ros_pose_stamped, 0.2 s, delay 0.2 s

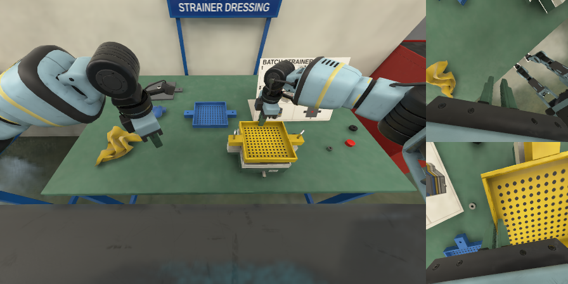R 574 -207 124, -1 0 -100, -100 -1 1, 6. L 396 166 235, 1 -1 -100, -85 -53 0, 16. Base. Head 0 54. Camera 149 0 573, 58 0 -81, 0 -100 0
right_pose: {position: {x: 0.5736, y: -0.2067, z: 0.1243}, orientation: {x: 0.709, y: -0.705, z: -0.004, w: 0.001}}
right_gripper: {position: 0.0057}
left_pose: {position: {x: 0.3959, y: 0.1655, z: 0.2346}, orientation: {x: 0.874, y: -0.485, z: 0.007, w: 0.002}}
left_gripper: {position: 0.0158}
base: {forward: 0.0000, left: 0.0000, turn_left: 0.000}
head: {pan: -0.001, tilt: 0.951}

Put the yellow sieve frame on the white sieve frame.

right_pose: {position: {x: 0.5733, y: -0.2067, z: 0.1189}, orientation: {x: 0.709, y: -0.705, z: -0.007, w: 0.004}}
right_gripper: {position: 0.0005}
left_pose: {position: {x: 0.3957, y: 0.1656, z: 0.2347}, orientation: {x: 0.874, y: -0.485, z: 0.007, w: 0.002}}
base: {forward: 0.0001, left: 0.0001, turn_left: 0.000}
head: {pan: -0.003, tilt: 0.950}
